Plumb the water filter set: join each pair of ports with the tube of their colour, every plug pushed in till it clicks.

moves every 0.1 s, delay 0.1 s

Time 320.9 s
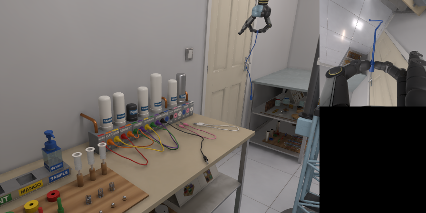C519 R660511676503596527405494531006t500483658i530607671m500513660r470595676e723464564

hold
hold
hold
B500500502
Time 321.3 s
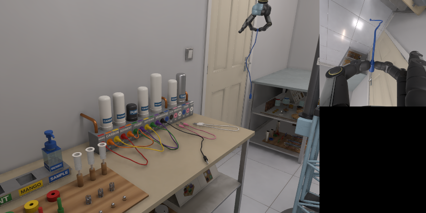C519 R660510676504596528405495531006t500483658i530607671m500513660r470595676e723464564

B500500507
B500500515
B500500524
R499500499 B500500532
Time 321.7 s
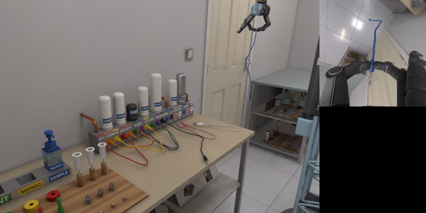C519 R656510675503596528404495529006t500483658i530607671m500513660r470595676e722464564

R499500499500499499500t500522485m500465473r500499500 B500500540
R499499499t500519488i500498501m500469478r500496502 B500500547
Rt500516490i500496502m500473482r500493503 B500500554
Rt500513492m500478486r500493503 B500500560
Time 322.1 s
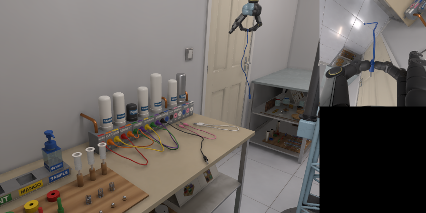C519 R637510666500596528402495517006t500483658i530606671m500513660r470594677e715464563

R499500499t500511494i500497502m500481489r500497501 B500500566
Ri500497502r500502499 B500500571
Ri500499501r500505498 B500500574
Ri500503498 B500500577
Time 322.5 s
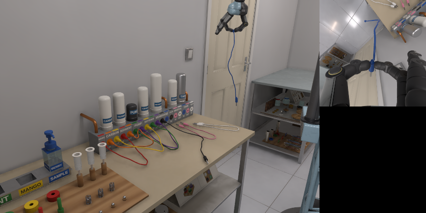C519 R608510646495596527400495498007t500482658i530602674m500513661r470589679e704464560

B500500579
Ri500504497r500502499 B500500580
B500500579
R501499499500500501500 B500500579
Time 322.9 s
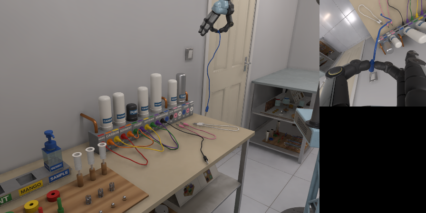C519 R578510615489596526403496475007t500482658i530601674m500513661r470593677e691464554

B500500577
R501499500 B500500574
B500500570
B500500566
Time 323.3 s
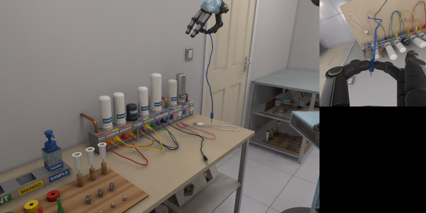C519 R557510578483596522411495454007t500482658i530602674m500513661r470594677e681464544

B500500561
B500500555
R501500501 B500500548
B500500540
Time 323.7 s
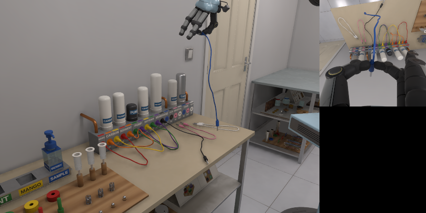C519 R547510547479596519421495439007t500482658i530602674m500513661r470594677e675464536

B500500532
B500500525
R500499502 B500500516
B500500508
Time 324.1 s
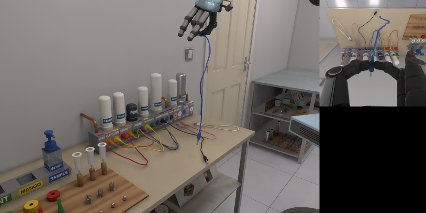C519 R543510529477596517428495431007t500482658i530602674m500513661r470594677e672464530

R501500502
R501500501
hold
hold
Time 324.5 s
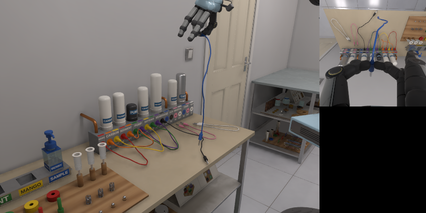C519 R543510526477596516429495430007t500482658i530602674m500513661r470594677e672464530

hold
R489502490500499500500
R478505481
R470508481500499500500
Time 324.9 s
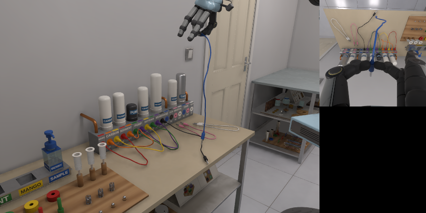C519 R542510525477596516429495430007t500482658i530602674m500513661r470594677e670464530

R471508488501499501500
R473508492t500513492i500506496m500479487r500501499
R472510491
R470515491r500501500
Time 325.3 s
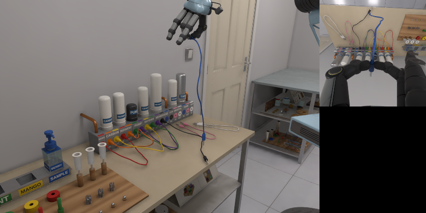C519 R530513519476596517430495429007t500482658i530602674m500513661r470594677e657471528

R471518492501500501500
R472522492
R472527491t500515491m500476484
R471532492500500501500i500505497r500498500
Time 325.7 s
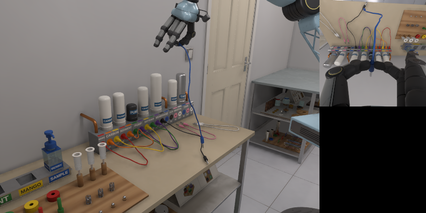C519 R517520515476595517430495429007t500482658i530602674m500513660r470595676e644480526

R475533496501500502500t500512493m500481488r500498501
R494526517m500479487r500499500
R516518540500500501500t500515491m500476484r500501500
R530513557t500517489m500472481
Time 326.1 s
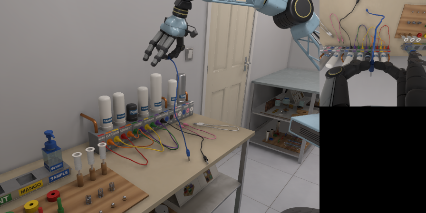C519 R507534515475595519430496429007t500482658i530606672m500513660r470593677e637486525

R533515559t500519487i500501499m500469477
R530520556t500521485m500467474
R528526552m500467475r500499500
R529533549499500500500
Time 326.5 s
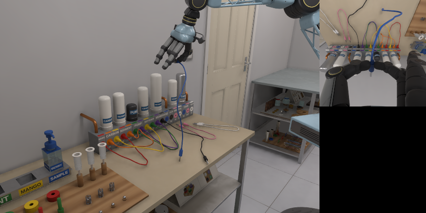C519 R520541539474595518430494429007t500482658i530604673m500512660r470594677e653475537

R529540543499500501500t500523484m500464471
R528546539499500501500r500501500
R527549535499500501500
R524553530498500501500
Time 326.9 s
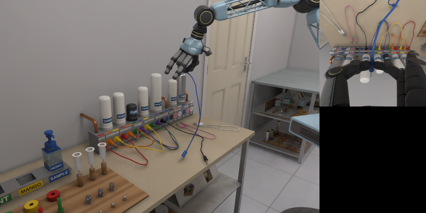C519 R531558558473595517430493429006t500482658i530603674m500512660r470594677e664470544

R521557524498500502500
R517556516498500502500
R513552509498500502500
R509541505498500502500
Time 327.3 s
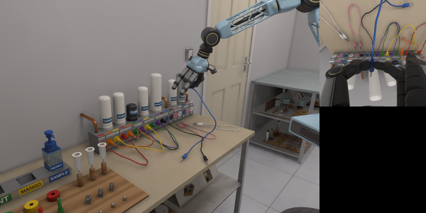C519 R540581569470594514430489429006t500482658i530603674m500512660r470595677e666470549

R507530503
R504514502
R501504501t500521486i500504497m500468475r500499500
R500500500499500500500t500518489i500501499m500472480r500496502
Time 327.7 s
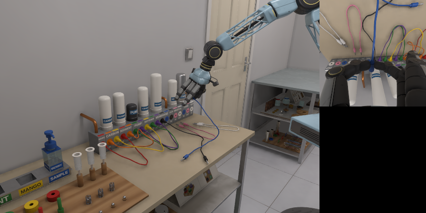C519 R543595570469594513430486430006t500482658i530603674m500512660r470594677e664472552

Rt500515491i500501500m500476484r500494502
Rt500511494i500503498m500481489r500496501
Ri500506497r500499500
Ri500503498r500503499
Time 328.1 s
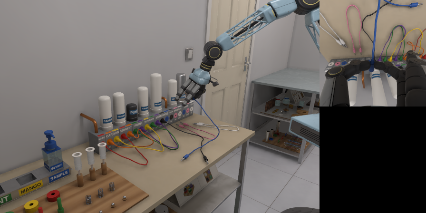C519 R543595570469594512430486430007t500482658i530602674m500512660r470589679e665472553

Rt500512493i500502499r500504498
R499505502498499502500i500502498
R495515507492499505500
R492524512486498508500t500513492m500479487r500502499
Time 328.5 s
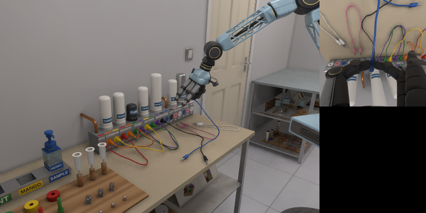C519 R543595570468594511431484429007t500482658i530604673m500512661r470592677e665472554

R489530515482497510500t500515491i500505497m500476484e501523554
R489531515481496511500t500518489m500473481e501530561
R489530514481496510500t500520487m500470477e503537564
R490528514482495509500t500522485m500467474e504542565
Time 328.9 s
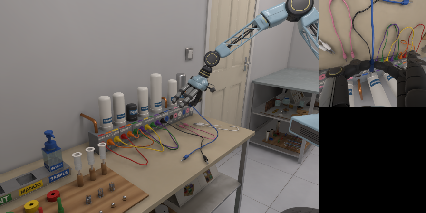C519 R538607575456589489437461433007t500482658i530605672m500512661r470594676e664481573

R490526513483495509500t500523483m500464470e505547563
R487528515484496509500e502552559
R484534518485496509500m500464471e497557552
R482537520489498508500e493555542
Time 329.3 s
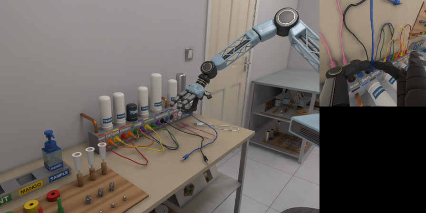C519 R533619580448578466447439442006t500483658i530607671m500512660r470594676e665499598

R480538521495501507500e491550532
R481533520499503506500e492540522
R484525516501504505500e494529514
R489516510e497518509
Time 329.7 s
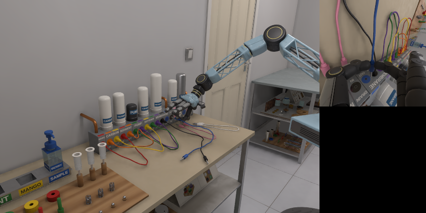C519 R525634589441569459453429448006t500483658i530607671m500512660r470594676e661520611

R495506504501502502500e499508504
Rt500522484m500465472e501501501
Rt500519487i500498501m500469477r500497502
Rt500516490i500496503m500473482r500493503
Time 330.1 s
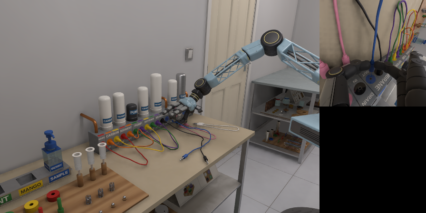C519 R522638591438568461454428448006t500483658i530607671m500512660r470594676e660525614

Rt500513492m500478486r500492503
Rt500511493i500499501m500481488r500498501
Ri500502499r500503499
R500499499i500504497r500505498
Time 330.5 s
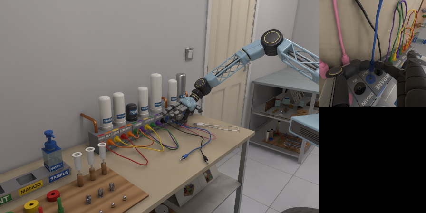C519 R522638591438568461454428448007t500482658i530603674m500512661r470587679e660525614

hold
Ri500503498r500503499
hold
R500500501
